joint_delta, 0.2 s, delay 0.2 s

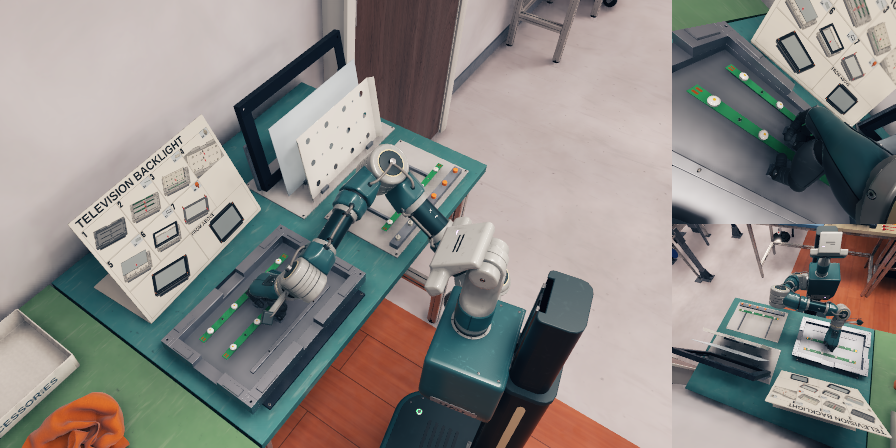R joints 123 14 -101 106 83 -86 100, 493 78 12, 1 -2 -100, 98 -17 1, 11, tips 17 28 107, 17 65 108, 7 44 72, -10 39 62, -22 40 56. Torso joints 423. Base. Camera 29 692 1205, 27 -59 -76, -91 -42 -1

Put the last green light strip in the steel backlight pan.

R507501508492509494489499t500501500i500500500m500500502r500500503l501500504 B500500500
